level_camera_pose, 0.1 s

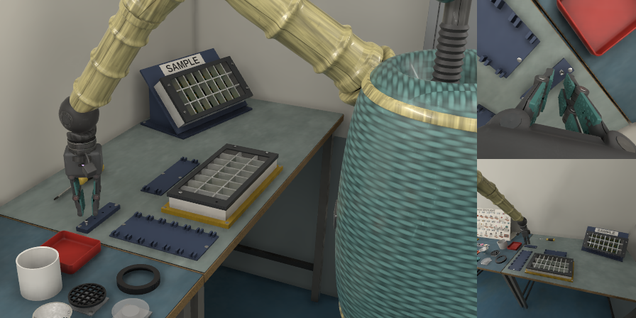R -342 734 1319, 0 100 2, -99 0 -11, 21. Base. Camera 790, 1 42 91, 100 -2 0
R414683580500600502401500489021 B500500500

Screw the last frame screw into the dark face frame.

R414685580500600503401500489021
